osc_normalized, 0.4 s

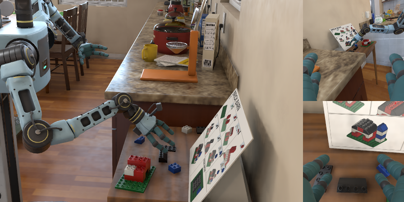R 592 -268 74, 76 -7 -64, -9 -100 0, 76, tips 18 -46 131, 19 46 131, -19 46 131, -19 -46 131. L 283 340 242, 42 -91 -7, -89 -40 -21, 112, tips 19 66 131, 19 -66 131, -19 -66 131, -19 66 131. Base. Camera 432 -1496 682, 7 94 -35, 100 -7 3

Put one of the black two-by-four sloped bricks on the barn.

[-0.001, 0.006, -0.040, -0.005, 0.004, -0.010, -0.37, 0.000, 0.000, 0.000, 0.000, 0.000, 0.000, 0.000, 0.000, 0.000, 0.000, 0.000, 0.000, 0.000, 0.000, 0.000, 0.000, 0.000, 0.000, -1.00, 0.000, 0.000, 0.000, 0.000, 0.000, 0.000, 0.000, 0.000, 0.000, 0.000, 0.000, 0.000, 0.000, 0.000, 0.000]
